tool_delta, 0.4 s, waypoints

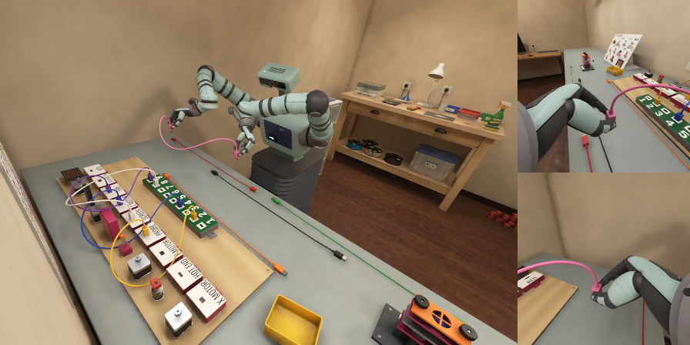R -345 402 1000, -46 72 -51, -76 -3 65, 4, tips 13 27 104, 13 50 105, 6 38 53. L -33 401 801, -46 72 -51, -72 3 69, 4, tips 13 -27 104, 13 -50 105, 6 -37 53. Base. Camera 565, 6 51 86, 99 -12 0

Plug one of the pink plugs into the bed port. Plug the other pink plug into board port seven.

R501500499500503505496t501514495i502486495m500500500 L501503498500502496496t502486495i503514495m500500501
